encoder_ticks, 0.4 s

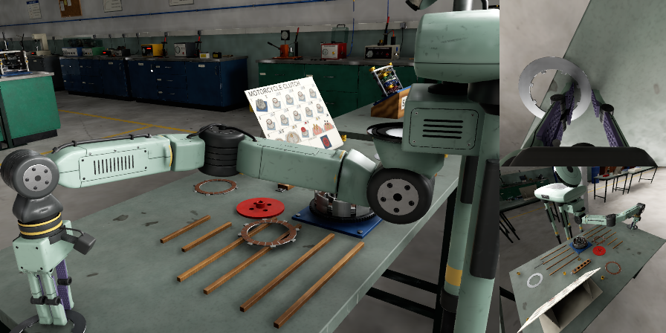R joints 3 97 -87 69 96 -96 53, 756 334 20, 0 0 -100, 24 -97 0, 30. Torso joints 609. Base. Camera 192 776 468, 38 -87 -31, -92 -38 -4
2077,3157,1061,2833,3140,958,2651,30,609,0,0,2048

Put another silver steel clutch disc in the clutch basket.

2030,3175,1075,2772,3145,931,2701,30,609,0,0,2048
